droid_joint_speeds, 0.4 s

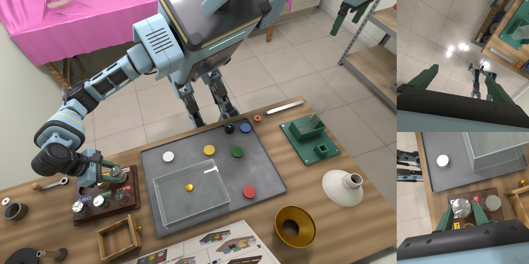R joints -7 69 58 92 103 -106 99, 328 -592 95, 14 45 -88, 95 -30 0, 41. L joints 19 122 32 113 126 -93 36, 395 366 282, 0 0 -100, 0 -100 0, 110. Torso joints 364. Base. Camera 733 -456 769, -47 24 -85, 55 83 -8

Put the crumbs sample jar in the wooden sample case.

[-0.01, -0.01, -0.04, -0.02, -0.02, 0.03, -0.04, 0.75, 0.00, 0.00, 0.00, 0.00, 0.00, 0.00, 0.00, 0.00, 0.000, 0.000, 0.000, 0.000]
